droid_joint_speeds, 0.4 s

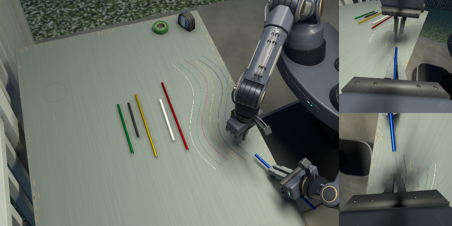R joints -41 65 -11 53 -6 74 115, 529 128 36, 0 0 -100, 98 22 0, 8. L joints 28 37 -5 88 43 72 49, 499 274 36, 19 -83 -53, -97 -23 0, 8. Torso joints 395. Camera 1057 714 1196, -25 -54 -80, -90 44 -2

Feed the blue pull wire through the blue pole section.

[0.00, 0.12, 0.00, -0.13, 0.00, 0.02, 0.01, 0.92, 0.07, 0.05, -0.02, -0.06, -0.02, 0.06, -0.06, 0.95, 0.000]
